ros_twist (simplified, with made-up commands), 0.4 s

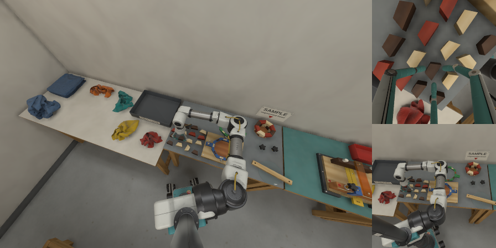R 494 -59 41, 0 0 -100, -91 42 0, 51, tips 0 -32 200, 28 16 200, -28 16 200. Base. Camera 55 -19 1045, 49 -9 -87, -19 -98 0

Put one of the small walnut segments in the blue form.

twist: {linear: {x: 0.001, y: -0.003, z: -0.045}, angular: {x: 0.00, y: 0.00, z: 0.00}}
gripper: {position: 0.051}
thumb: {thumb_x: 0.000, thumb_y: 0.000, thumb_z: 0.000}
index: {index_x: 0.000, index_y: 0.000, index_z: 0.000}
middle: {middle_x: 0.000, middle_y: 0.000, middle_z: 0.000}
cmd_vel: {linear: {x: 0.000, y: 0.000}, angular: {z: 0.000}}
